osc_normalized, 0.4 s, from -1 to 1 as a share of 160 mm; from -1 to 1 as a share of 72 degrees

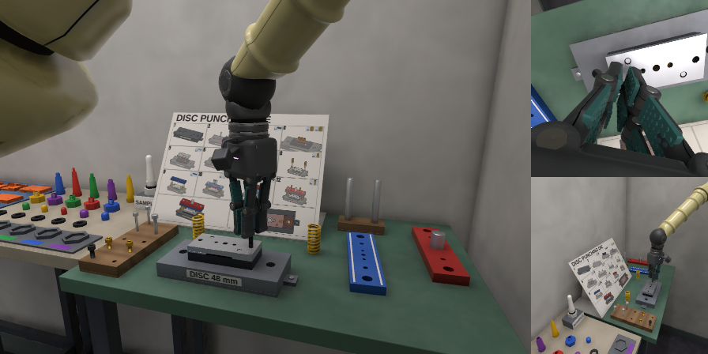R 542 -359 899, 0 -1 -100, 67 74 0, 7. Base. Camera 21 -429 1114, 97 8 -24, 8 -100 0

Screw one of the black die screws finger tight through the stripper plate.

[-0.003, 0.006, -0.057, 0.000, 0.000, 0.000, 1.00, 0.000, 0.000, 0.000]
